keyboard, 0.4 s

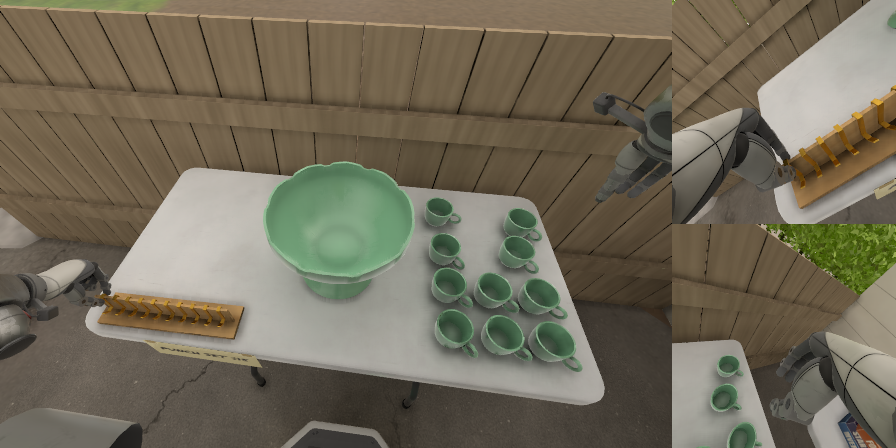R 493 383 398, -1 100 2, 84 0 54, 34, tips 14 25 134, 25 76 136, 6 76 136, -11 77 131. L -541 652 324, 0 100 1, -11 1 -99, 1, tips 16 -37 134, 17 -62 136, 7 -47 80, -11 -43 71. Base. Head 7 50. Camera 731, 0 77 64, 100 0 0

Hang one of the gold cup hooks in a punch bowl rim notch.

L> d1 r34 x1 thumb 1 -8 -2 index 2 6 -2 middle 0 0 -4 ring 0 0 -5
